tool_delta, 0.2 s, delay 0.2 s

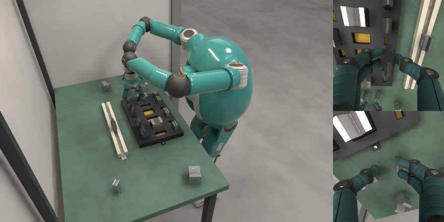R -214 827 1315, -1 100 -1, -100 -1 -3, 32, tips 0 -25 146, 12 24 146, -12 24 147. L -171 758 1032, 0 100 -2, -93 -1 -37, 17, tips 0 17 145, 12 -17 146, -12 -17 147. Base. Camera 926, 0 62 78, 100 1 0

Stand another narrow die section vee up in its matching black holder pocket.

R481529518501500508500t500500500i500500500m500500500 L493494556501500500485t500469482i500524488m500526487 B500500500
